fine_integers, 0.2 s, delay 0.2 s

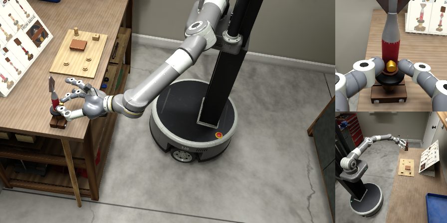R 489 763 964, 95 8 -31, 9 -100 -1, 19, tips 0 -22 176, 30 97 175, 0 20 178, -30 97 175. Base. Camera 29 1438 1914, 7 -63 -77, -96 -25 12
48944,76342,96370,-25003,-1013,-18077,1857,0,-2180,17563,3034,9671,17530,0,2008,17826,-3034,9731,17497,0,0,0

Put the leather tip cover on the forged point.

48900,76371,96372,-25001,-1017,-18073,2614,0,-2656,17561,3034,12380,15799,0,2343,17820,-3034,12369,15784,17,3,1
